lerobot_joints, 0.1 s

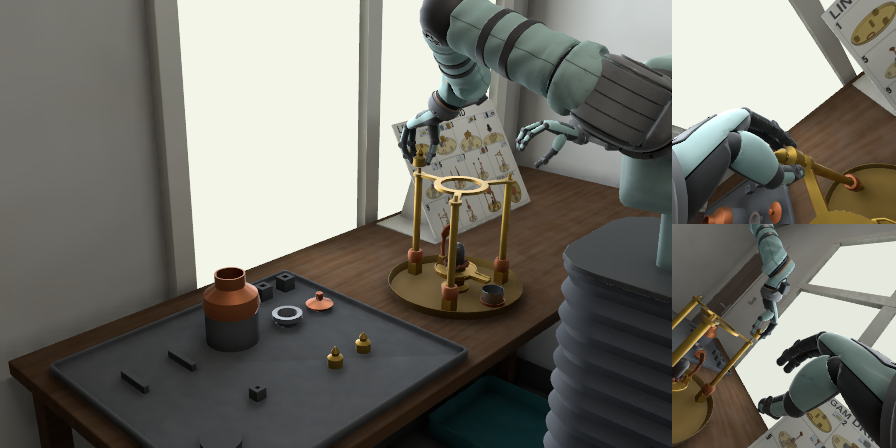R joints 46 87 -77 108 28 38 30, 440 -250 242, 34 62 -71, 46 55 70, 44, tips 12 11 105, 20 68 106, 6 67 105. L joints 111 25 -111 84 93 -69 121, 551 -4 262, 0 0 -100, -99 -17 0, 19, tips 12 -22 104, 20 -52 106, 5 -54 105. Torso joints 327. Base. Camera -377 1195 698, 65 -67 -36, -72 -70 0
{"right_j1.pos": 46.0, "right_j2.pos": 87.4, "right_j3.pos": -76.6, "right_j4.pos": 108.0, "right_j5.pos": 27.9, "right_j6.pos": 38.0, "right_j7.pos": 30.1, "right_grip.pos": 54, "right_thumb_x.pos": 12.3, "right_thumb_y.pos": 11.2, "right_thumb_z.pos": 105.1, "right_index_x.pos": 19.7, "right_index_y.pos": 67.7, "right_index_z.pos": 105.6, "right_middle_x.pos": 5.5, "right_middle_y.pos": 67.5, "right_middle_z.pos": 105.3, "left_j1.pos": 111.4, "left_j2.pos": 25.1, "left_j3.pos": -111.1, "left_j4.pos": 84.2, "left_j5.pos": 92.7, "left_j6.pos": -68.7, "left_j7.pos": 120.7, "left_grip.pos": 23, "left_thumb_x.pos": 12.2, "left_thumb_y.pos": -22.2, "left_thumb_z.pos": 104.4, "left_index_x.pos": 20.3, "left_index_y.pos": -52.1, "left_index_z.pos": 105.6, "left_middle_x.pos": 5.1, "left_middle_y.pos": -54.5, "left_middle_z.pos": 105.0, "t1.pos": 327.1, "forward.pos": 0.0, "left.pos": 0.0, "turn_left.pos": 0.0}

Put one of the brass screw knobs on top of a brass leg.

{"right_j1.pos": 46.0, "right_j2.pos": 87.4, "right_j3.pos": -76.6, "right_j4.pos": 108.0, "right_j5.pos": 27.9, "right_j6.pos": 37.9, "right_j7.pos": 30.1, "right_grip.pos": 54, "right_thumb_x.pos": 12.4, "right_thumb_y.pos": 11.0, "right_thumb_z.pos": 105.1, "right_index_x.pos": 19.7, "right_index_y.pos": 67.9, "right_index_z.pos": 105.6, "right_middle_x.pos": 5.5, "right_middle_y.pos": 67.5, "right_middle_z.pos": 105.2, "left_j1.pos": 111.4, "left_j2.pos": 25.4, "left_j3.pos": -111.1, "left_j4.pos": 84.4, "left_j5.pos": 92.5, "left_j6.pos": -68.6, "left_j7.pos": 120.6, "left_grip.pos": 5, "left_thumb_x.pos": 14.3, "left_thumb_y.pos": -36.7, "left_thumb_z.pos": 100.4, "left_index_x.pos": 19.3, "left_index_y.pos": -44.3, "left_index_z.pos": 103.5, "left_middle_x.pos": 4.7, "left_middle_y.pos": -48.8, "left_middle_z.pos": 102.3, "t1.pos": 327.1, "forward.pos": 0.0, "left.pos": 0.0, "turn_left.pos": 0.0}
